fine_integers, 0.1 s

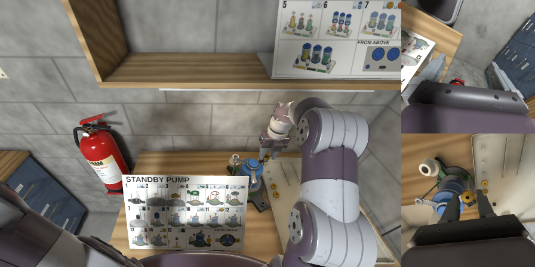R 494 -268 195, 1 0 -100, 3 -100 0, 38. L 137 387 178, 0 -1 -100, -30 95 -1, 94. Base. Camera 24 1 769, 72 1 -69, 1 -100 0
49412,-26838,19459,-31368,-452,-144,3835,13670,38655,17769,4734,-31031,107,9400,0,0,0

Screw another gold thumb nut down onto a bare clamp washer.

48697,-27023,20558,-31340,-1357,-117,3835,13644,38655,17773,4736,-31043,117,9400,-8,19,2
